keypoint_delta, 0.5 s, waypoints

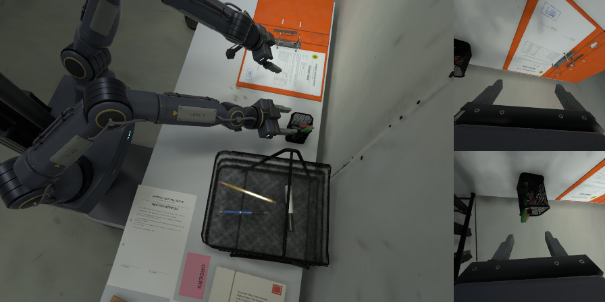R 189 795 418, 85 50 18, -17 -7 98, 64. L 151 776 664, 58 78 24, -18 -16 97, 110. Camera 971, -1 93 37, 100 1 0

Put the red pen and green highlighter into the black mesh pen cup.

R443450485508503455492497545 L500500500500499500500499500
